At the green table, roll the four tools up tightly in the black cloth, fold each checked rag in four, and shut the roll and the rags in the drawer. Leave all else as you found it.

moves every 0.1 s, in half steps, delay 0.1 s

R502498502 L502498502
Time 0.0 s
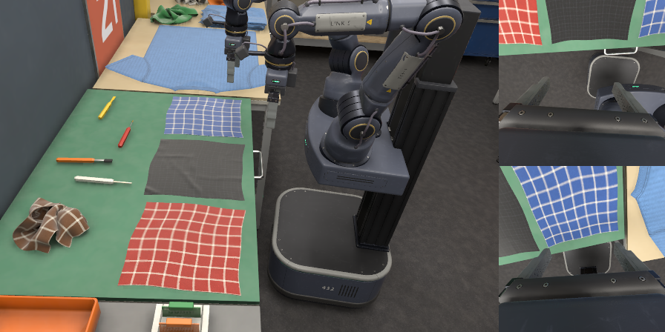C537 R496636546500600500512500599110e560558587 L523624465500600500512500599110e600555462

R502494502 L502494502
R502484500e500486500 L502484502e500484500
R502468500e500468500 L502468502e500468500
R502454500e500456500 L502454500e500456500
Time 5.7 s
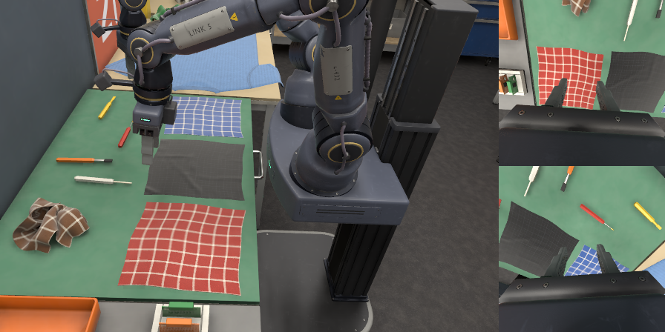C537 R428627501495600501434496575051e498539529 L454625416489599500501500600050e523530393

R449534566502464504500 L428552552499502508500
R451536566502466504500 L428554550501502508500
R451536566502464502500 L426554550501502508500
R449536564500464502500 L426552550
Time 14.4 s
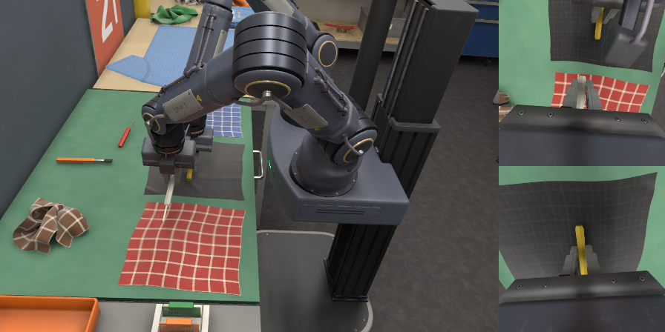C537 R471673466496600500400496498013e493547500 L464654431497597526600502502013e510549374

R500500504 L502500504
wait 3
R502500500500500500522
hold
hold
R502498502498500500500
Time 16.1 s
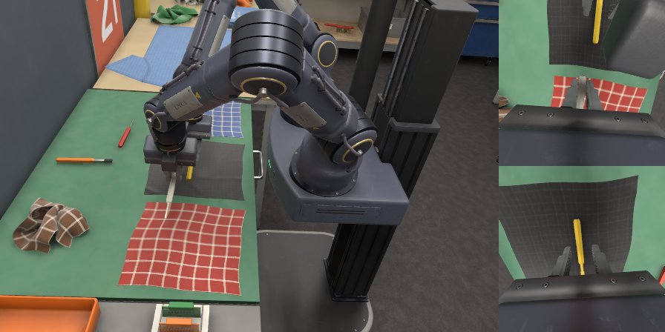C537 R468661469496600500400496498035e497540511 L465654435497597526600502502013e508548376

R437478558502502498500 L512500551
R427488566500504498500 L516500567
R425492568500504498500 L519502579
R427492566500502498500 L519502587
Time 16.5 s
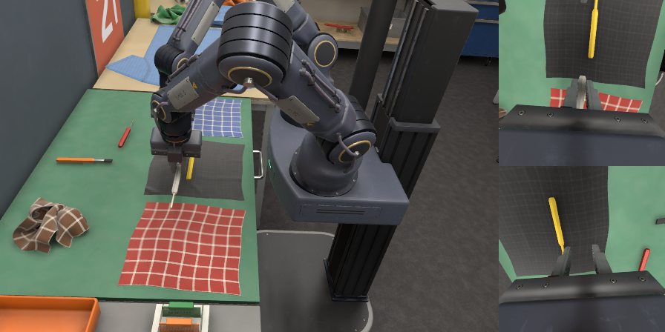C537 R454657480497600500400497500035e494542521 L468655446497597526600502502013e503547384

R427492564500502498500 L519504587
R425496560500502498500 L519508587
R424500557500502498500 L517512587
R419510545 L513518587
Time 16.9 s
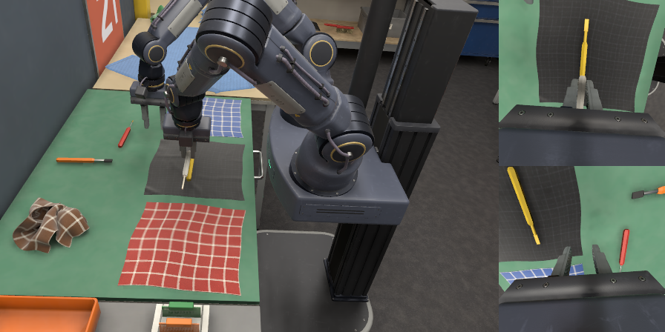C537 R439656493500600500400500501035e488548528 L471656464497597526600502502013e495547398

R418520531500502500500 L511524585
R415530515 L509528584e462526575
R416534507 L509528580
R448524500 L506518550
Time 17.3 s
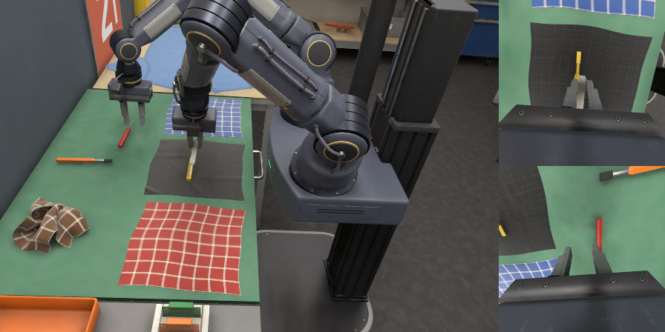C537 R421660499501600500400501502035e479561528 L473662482498597525600502502013e488552413

R482508500 L504506520
hold
hold
hold
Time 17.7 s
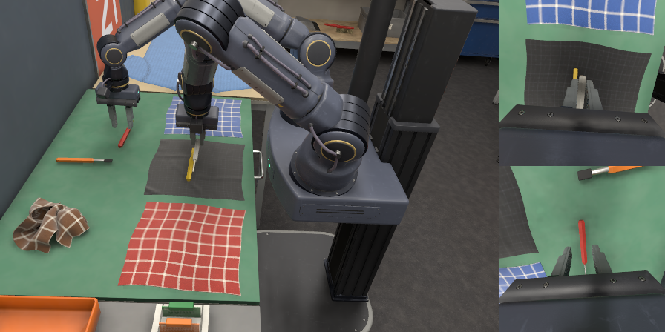C537 R417663499500600500400500502035e478563527 L474663486497597526600502502013e488552416

hold
R502498498
R502498496 L500498498
hold
hold
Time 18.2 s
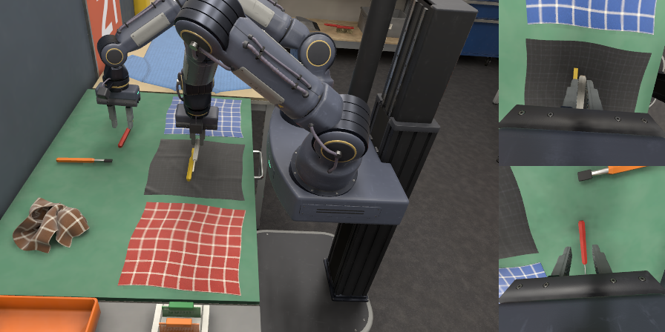C537 R417663499500600500400500502035e478563527 L473663486498597526600502502013e488552416

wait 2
R502502500 L502502500
R500508500 L504506500
R500512500 L504508500
R502512500 L502508500
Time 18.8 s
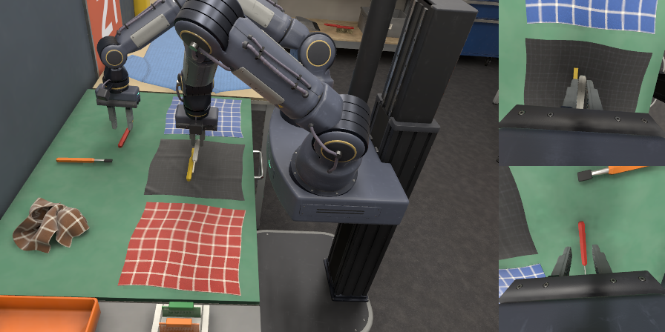C537 R416664499500600500400500502035e477564527 L474664486497597526600502502013e487553416

R502510500 L502508498
R502510500 L502508500
R502510500 L504508500
R502510500 L502506500
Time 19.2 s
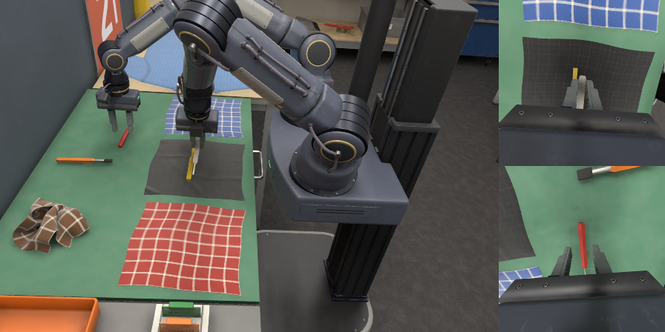C537 R416667499500600500400500502035e477566526 L474666486498597526600502502013e487553417

R502510500 L502506500
R502510500 L502506500500498498500
R502512500 L502508500
R500512500 L502508498500500500500
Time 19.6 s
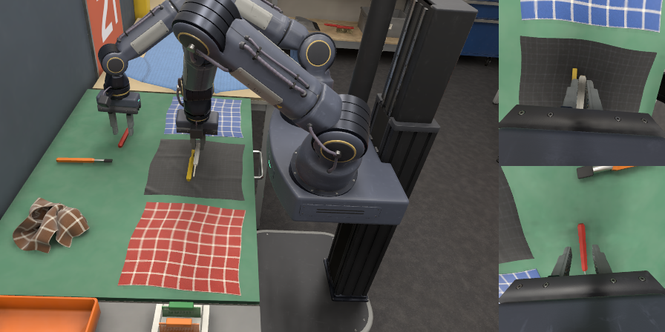C537 R417669499500600500400500502035e476567526 L474668486498597526600501503013e486554418

R500510500 L504508500
R500508502 L504508500
R502510500 L502508500
R502512500502500500500 L502508500
